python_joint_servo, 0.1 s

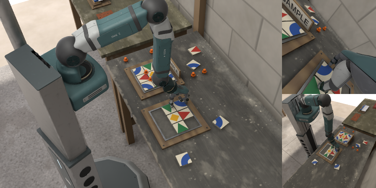R joints 27 66 118 -36 -10, 445 -186 36, -12 -5 -99, 94 -33 -10, 41, tips 15 8 124, 15 85 125, 6 44 74. Torso joints 846. Base. Camera -341 -928 1340, 40 53 -75, 74 -67 -7
arm.servo_j([0.471, 1.159, 2.060, -0.630, -0.169])
arm.gripper.move(0.041)
arm.move_thumb(0.015, 0.008, 0.124)
arm.move_index(0.015, 0.085, 0.125)
arm.move_middle(0.006, 0.044, 0.074)
torso.move(0.846)
base.move(0.000, 0.000, 0.000)

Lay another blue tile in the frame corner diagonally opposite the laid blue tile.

arm.servo_j([0.472, 1.159, 2.059, -0.628, -0.170])
arm.move_middle(0.006, 0.043, 0.073)
